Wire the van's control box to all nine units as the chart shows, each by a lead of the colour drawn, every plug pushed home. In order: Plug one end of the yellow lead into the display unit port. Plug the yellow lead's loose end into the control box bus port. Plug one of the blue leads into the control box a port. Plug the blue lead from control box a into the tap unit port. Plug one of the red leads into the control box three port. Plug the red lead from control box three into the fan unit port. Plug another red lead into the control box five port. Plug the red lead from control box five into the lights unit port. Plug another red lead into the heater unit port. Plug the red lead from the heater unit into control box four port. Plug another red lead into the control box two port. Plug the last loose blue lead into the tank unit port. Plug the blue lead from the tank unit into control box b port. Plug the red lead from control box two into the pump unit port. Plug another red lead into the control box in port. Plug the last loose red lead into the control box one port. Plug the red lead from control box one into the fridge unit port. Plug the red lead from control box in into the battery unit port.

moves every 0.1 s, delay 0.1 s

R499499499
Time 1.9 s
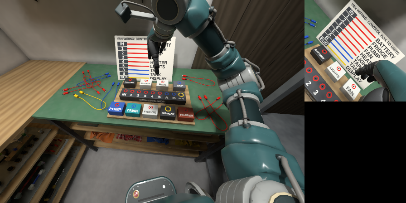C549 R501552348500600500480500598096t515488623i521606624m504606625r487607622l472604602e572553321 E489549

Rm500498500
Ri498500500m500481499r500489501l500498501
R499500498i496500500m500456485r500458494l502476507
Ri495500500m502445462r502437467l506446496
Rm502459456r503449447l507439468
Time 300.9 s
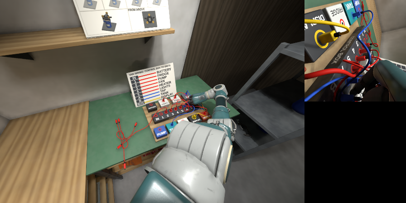C549 R578658384474584547409494459002t515534625i516557627m506544574r490541566l479539560e577608302 E446549

R499498499m500500497r500500497l501500497
R499496499m500500497r499500497l501501497
R498493499m500500497
R498492499m500500497r500500497l500500498
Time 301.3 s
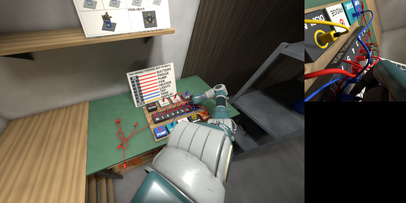C549 R578658384474584547409494459000t515536625i516556627m506544570r490541562l479539556e577608302 E446549

R499493499m500500497r500501497l500500498
R499495498
Rm500500497r500501497l500501498
hold
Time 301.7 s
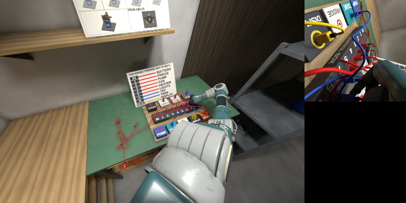C549 R578656384474584548409495459000t515536625i516556627m506544566r490541559l479540553e577607302 E446549

hold
Rm500501498r499501499l500501499
R498500499500503500500
R498499499500509500500
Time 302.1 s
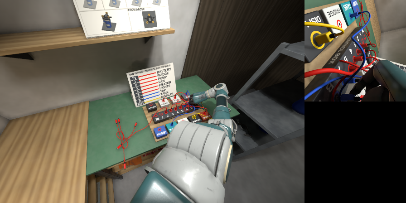C549 R578656384474584547409495459000t515536625i516556627m506544564r490542557l478541552e577607302 E446549

R498500498500514500500
R497500498500516500500
R497500499500518500500
R497500499500519500500
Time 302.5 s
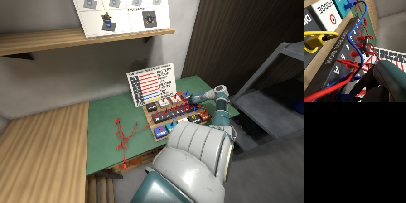C549 R577656384483584551403494477000t515536625i516556627m506545563r489542557l478541551e576613295 E446549

R497500499500518500500
R497500499500518499500
R497499500501518500500
R497499500501517500500
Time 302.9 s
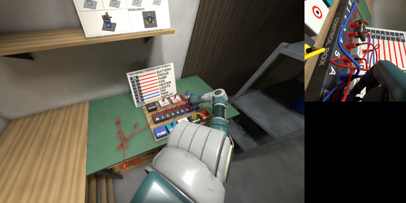C549 R577656384498585553400495504000t515536625i516556627m506545563r489542557l478541551e572620286 E446549

R498499500500514500500
R498499499500510500500
R499500499501506500500
hold
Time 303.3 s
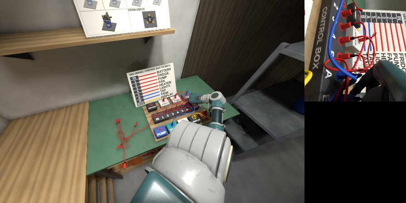C549 R577656384509584553403495525000t515536625i516556627m506545563r489542557l478541551e568624281 E446549

hold
hold
hold
R499496499
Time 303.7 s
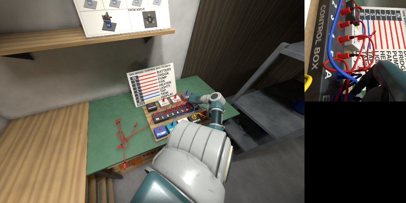C549 R577656384510584553404495527000t515536625i516556627m506545563r489542557l478541551e567624280 E446549

R499492500
R499487500503495499500
R499484500506489498500
R500481500507486498500
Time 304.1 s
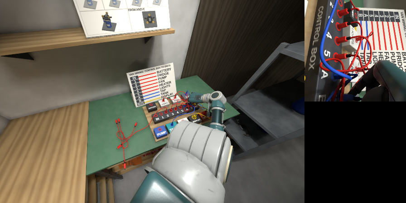C549 R577653384509583555403495524000t515536625i516556627m506545563r489542557l478541551e568624280 E446549

R501479500507485499500
R500480500507484500500
R500482501507484500500
R500486500506487500500
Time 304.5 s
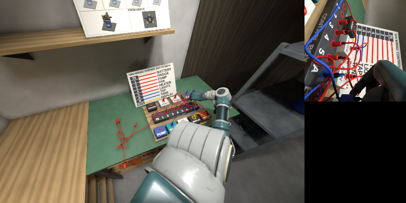C549 R577644385497576564400495502000t515536625i516556627m506545563r489542557l478541551e573620283 E446549

R500490499504491500500
R499495499502495500500
hold
hold
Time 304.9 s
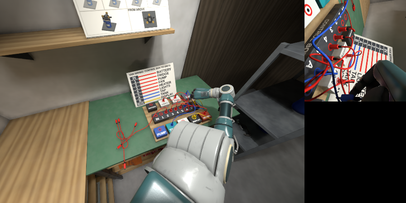C549 R577640385487572568401495487000t515536625i516556627m506545563r489542557l478541551e575617286 E446549

hold
R500502494507500501500
R500504489514500502500
R500506488517501502500
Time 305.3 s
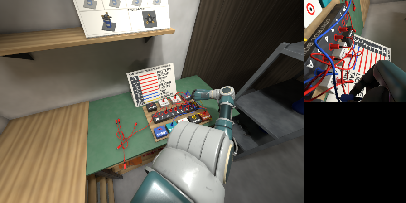C549 R577641383486567573401495486000t515536625i516556627m506545563r489542557l478541551e574618284 E446549

R501508490516501502500
R501512493511501502500
R500515495506500501500
R500515497503499500500
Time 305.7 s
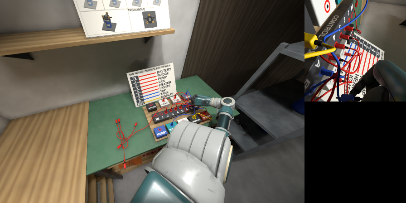C549 R578644381486551585401495486000t515536625i516556627m506545563r489542557l478541551e568625278 E446549

R500515498501498500500
R500512499498497500500
R500508500496498499500
R499504500497499499500
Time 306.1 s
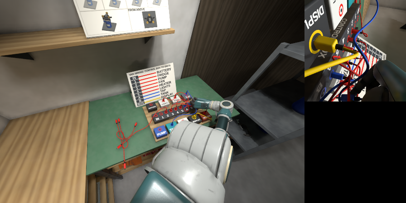C549 R579650380483551584402494483000t515536625i516556627m506545563r489542557l478541551e567625278 E446549

hold
hold
hold
R499499501496498499500
R500499503493496498500
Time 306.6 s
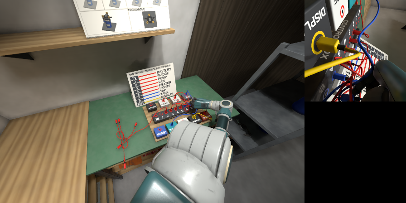C549 R578651380483553583402495483000t515536625i516556627m506545563r489542557l478541551e568625279 E446549

R500499503491495498500
R499499503491495498500
R499499503491495497500
R499500503491495497500
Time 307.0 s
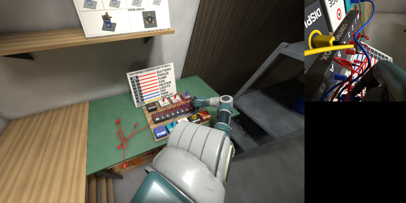C549 R578651381479563575403495477000t515536625i516556627m506545563r489542557l478541551e572620284 E446549

R498500503491495497500
R498500504491494497500
R498501505488493496500
R498501506487493495500
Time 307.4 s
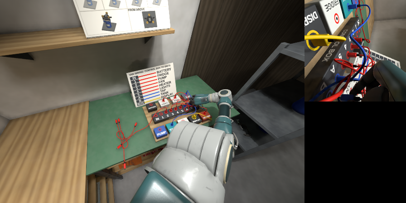C549 R578652382476573564405495469000t515536625i516556627m506545563r489542557l478541551e576614291 E446549

R498501504490495496500
R498500501494497498500
R499499500497499499500
R499499499
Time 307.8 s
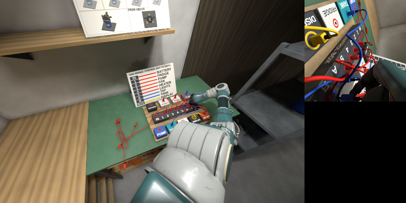C549 R578653384475583550407495463000t515536625i516556627m506545563r489542557l478541551e578608299 E446549

hold
hold
R500502498502500502500
R500505497503500505500
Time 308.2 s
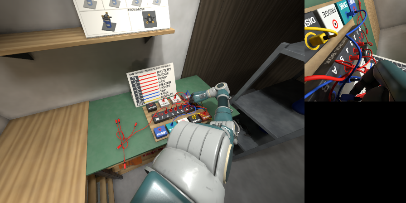C549 R578653384475583549407495463000t515536625i516556627m506545563r489542557l478541551e579608299 E446549

R499505498
R499503499
R499503499
R499504499
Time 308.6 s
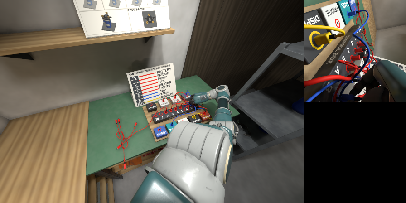C549 R578655383472581551408492462000t515536625i516556627m506545563r489542557l478541551e578608299 E446549

hold
hold
hold
R502501499501500506500
R504502499501500512500
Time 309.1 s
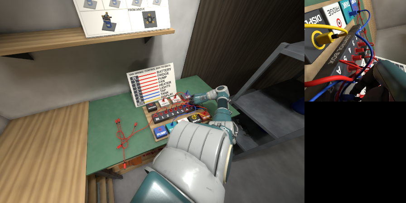C549 R578656383472581551408492462000t515536625i516556627m506545563r489542557l478541551e578608300 E446549

R503502499501500509500
R500502499500500503500
hold
R498503499
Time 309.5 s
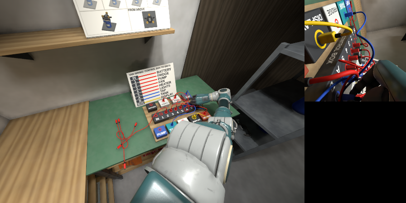C549 R579657383462576552409481462000t514536625i516556627m506545563r489542557l478541551e577606304 E446549

R499504499
R499504499
R498505499
R498506499
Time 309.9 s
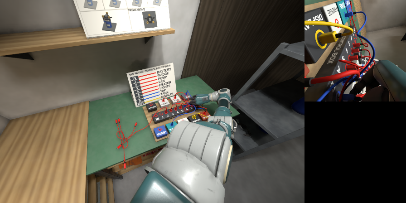C549 R580657384462576552409481462000t514536625i516557627m506545563r489542557l478541551e577606305 E446549

R499506499
R499505499
R499506499
R499506499
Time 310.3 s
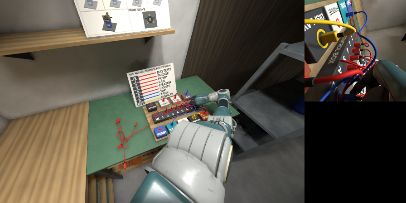C549 R580658384462576552409481462000t513537625i516557627m506545563r489542557l478541551e577605306 E446549

R499507499
R499508499
R499508499
R500508498
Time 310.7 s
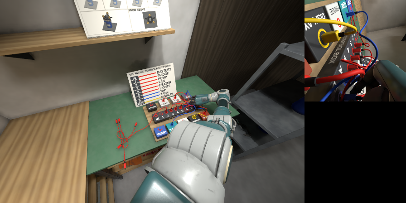C549 R580658384462576552410481462000t512538624i516558627m506545563r489542557l478541551e577605307 E446549

R500508498
R499508499
R499507499
hold
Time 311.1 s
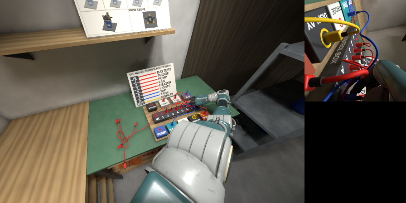C549 R580660384462576552410481462000t512538624i516558627m506545563r489542557l478541551e577605307 E446549

hold
R499502498t506523490i506471487m500500501
R499499498t504512495i503484493m500498503r500499503l500499501
Rt503498499i500499497m500500506r500499504l501498505
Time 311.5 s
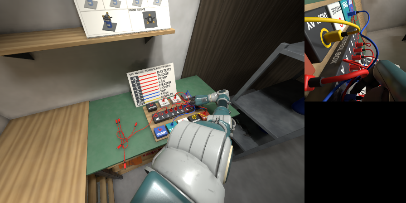C549 R579659384462576552409481462000t512538624i516558627m506545563r489542557l478541551e577605306 E446549

R500498497t503494500i500504498m500499506r501498508l501498508
R503491493t503493501i500504499
R506481490t503494501m500500502r500499505
R505466488t501498501i500502500m500500502
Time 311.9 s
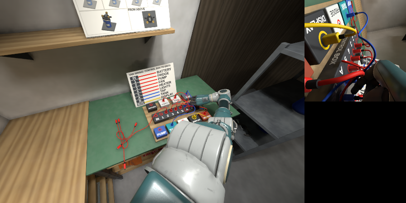C549 R580657382463577552409481462006t515532624i516563625m507544570r490540565l479539559e577606303 E446549

R503453488499500499500t499500500i499500500m500500502e515496482
R497447491497500498500t499501500m500500502e522486483
R488447495496499497500i500499500m500500502e522479489
R475453499495498496500m500500502e519477494
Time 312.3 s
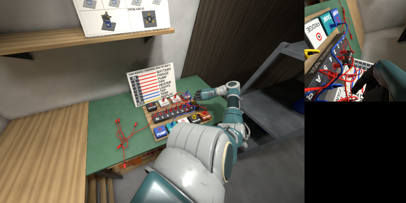C549 R581637378465579550409483463008t515531625i515563625m507544572r490540566l479539559e584604295 E446549

R462462501494498496500e512483500
R452474501494498496500
R447484499495499497500
R445493496496499497500
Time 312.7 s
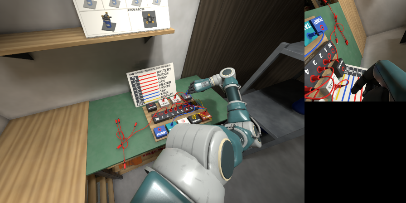C549 R564623378469585542409486462007t515531625i516563625m507544574r490540566l479539559e589598292 E446549

R445498493496499497500
R446501490496499497500
R447503488496498497500e497502505
R447504485496498497500
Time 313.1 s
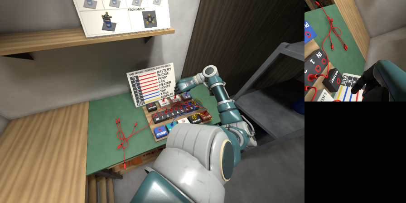C549 R541622375473589536409488461007t515531625i516563625m507544574r490540566l479539559e587601293 E446549

R448504483496499497500
R449505480496499497500
R449505479496498497500
R450505477496498497500
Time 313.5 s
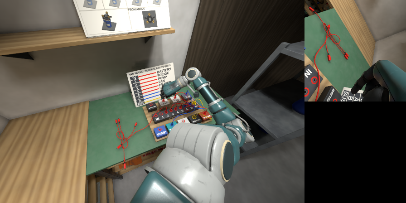C549 R519624367477593529409490460007t515531625i516563625m507544574r490540566l479539559e586602296 E446549

R451505476496498497500
R453505474496499497500e494495516
R453505473497499497500
R454506471498498497500
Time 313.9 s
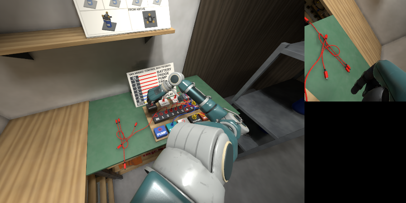C549 R498627356482596523409493458007t515531625i516563625m507544574r490540566l479539559e583601302 E446549

R455506469498498498500
R457505468499498498500
R458505466
R459506464501498499500
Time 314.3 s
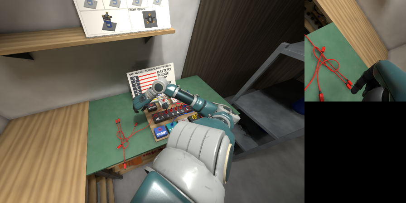C549 R479629342486597520410496456007t515531625i516563625m507544574r490540566l479539559e579598311 E446549

R460508463
R462511463501498500500
R464515463501498500500e470523506
R467523464501498499500e469531496
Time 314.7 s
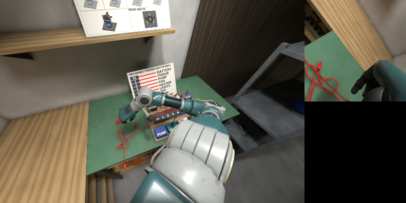C549 R463633326487597521412498453007t515531625i516563625m507544574r490540566l479539559e570600320 E446549

R471531467501498499500e472532488
R479540474501498499500
R486547482
R493551489501499500500
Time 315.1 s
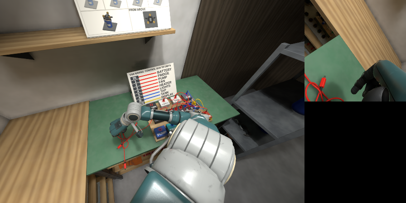C549 R452649314488597521413500451007t515531625i516563625m507544574r490540566l479539559e558613316 E446549

R497550493
R499538496
R500524498
R500511498
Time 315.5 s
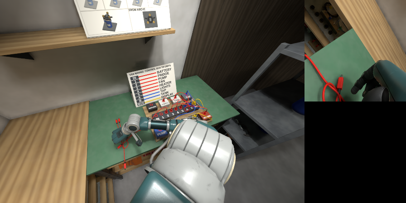C549 R450668312488597522413501450007t515531625i516563625m507544574r490540566l479539559e556619309 E446549

R500502499
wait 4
R501499499
hold
hold
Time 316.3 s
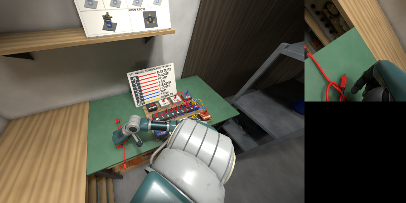C549 R450669312488597522413500450007t515531625i516563625m507544574r490540566l479539559e556620308 E446549

hold
R499504500500493500500e498498506
R498508502500486500500
R498510502501487501500
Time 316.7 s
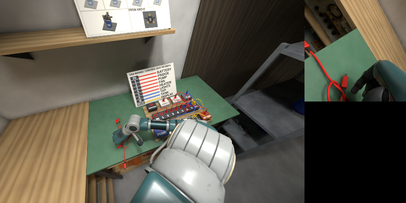C549 R450670312486597521417500444007t515531625i516563625m507544574r490540566l479539559e556619309 E446549

R498509501501492501500
R500509499500496500500
R500508499
R500505499
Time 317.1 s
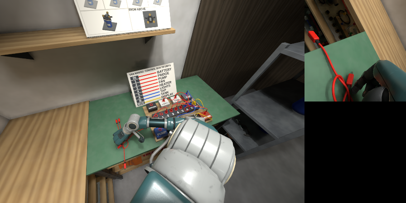C549 R449674313484597520423500436007t515531625i516563625m507544574r490540566l479539559e554618312 E446549

hold
hold
hold
hold
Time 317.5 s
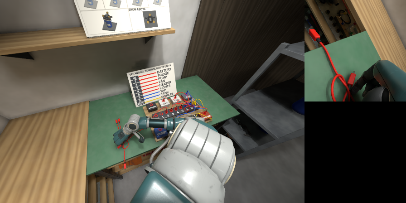C549 R449675313483597520423500436007t515531625i516563625m507544574r490540566l479539559e554618312 E446549

R499502496
R498503494
R499502495
hold
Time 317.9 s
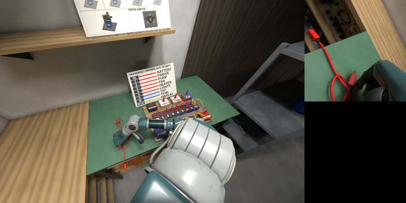C549 R449676312483597520423500436008t514530625i516562625m507544574r490540566l479539559e553619312 E446549

hold
hold
hold
R500499498499499500500i499501501
